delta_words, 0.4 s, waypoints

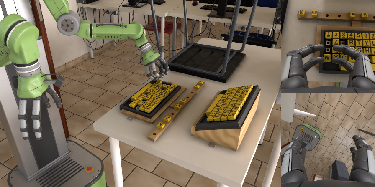R -298 443 621, 2 100 1, -11 1 -99, 126, tips 18 -74 147, 18 74 147, -18 74 147, -18 -74 147. L 84 594 1145, 48 82 -30, -53 0 -85, 19, tips 18 18 130, 18 -17 130, -18 -17 130, -18 18 130. Base. Camera 653, -2 51 86, 100 4 0

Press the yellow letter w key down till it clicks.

R near 1 tipaway 0 L down 1 near 1 tipaway 0 close 9t500499500i500503500m500503500r500497500 B500500500
